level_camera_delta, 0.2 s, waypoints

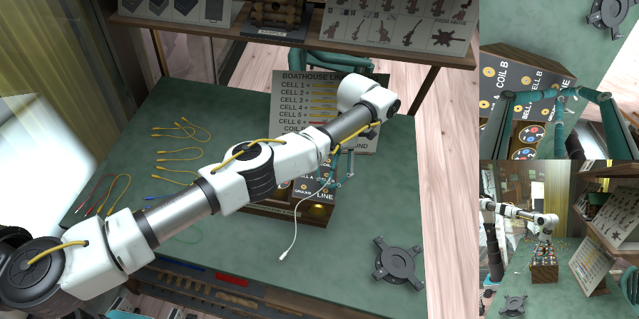R 237 797 532, -12 95 -28, -37 -30 -88, 8, tips 0 -11 198, 9 5 199, -9 5 199. Base. Camera 992, -3 78 62, 100 3 0

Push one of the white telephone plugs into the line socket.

R500507501500500500492t500501500i486498496m514496495 B500500500
